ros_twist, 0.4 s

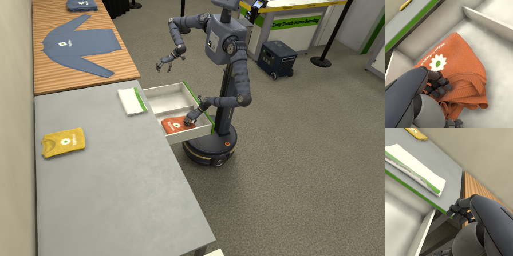R 424 -183 917, 25 -1 -97, 97 0 25, 65, tips 15 7 125, 21 87 125, 4 87 125, -13 87 122, -28 89 109. L 352 226 697, 6 0 -100, -100 1 -6, 55, tips 14 -12 124, 21 -82 125, 4 -82 125, -12 -82 122, -28 -85 109. Base. Camera 1016 1498 2026, -34 -63 -69, -91 40 8

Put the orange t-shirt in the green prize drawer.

right_twist: {linear: {x: 0.000, y: 0.000, z: 0.000}, angular: {x: 0.00, y: 0.00, z: 0.00}}
right_gripper: {position: 0.065}
right_thumb: {thumb_x: 0.000, thumb_y: 0.000, thumb_z: 0.000}
right_index: {index_x: 0.000, index_y: 0.000, index_z: 0.000}
right_middle: {middle_x: 0.000, middle_y: 0.000, middle_z: 0.000}
right_ring: {ring_x: 0.000, ring_y: 0.000, ring_z: 0.000}
right_little: {little_x: 0.000, little_y: 0.000, little_z: 0.000}
left_twist: {linear: {x: -0.002, y: 0.000, z: 0.028}, angular: {x: 0.00, y: 0.14, z: 0.00}}
left_gripper: {position: 0.066}
left_thumb: {thumb_x: 0.000, thumb_y: 0.010, thumb_z: 0.000}
left_index: {index_x: 0.000, index_y: -0.011, index_z: 0.000}
left_middle: {middle_x: 0.000, middle_y: -0.013, middle_z: 0.000}
left_ring: {ring_x: 0.000, ring_y: -0.011, ring_z: 0.000}
left_little: {little_x: 0.000, little_y: -0.008, little_z: 0.000}
cmd_vel: {linear: {x: 0.000, y: 0.000}, angular: {z: 0.000}}
